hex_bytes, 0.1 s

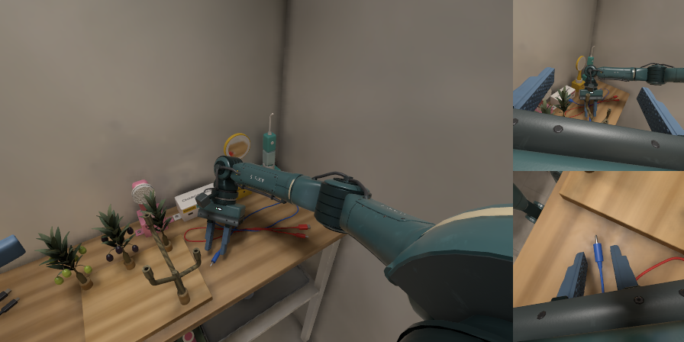R -105 550 404, -17 83 -54, -95 1 32, 32. L -279 193 170, 53 7 84, 84 4 -53, 110. Base. Head -32 37. Camera 585, 0 60 80, 100 0 0

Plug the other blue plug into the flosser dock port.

8047FB8147E8801828C4E800800800800800800000800800800800800
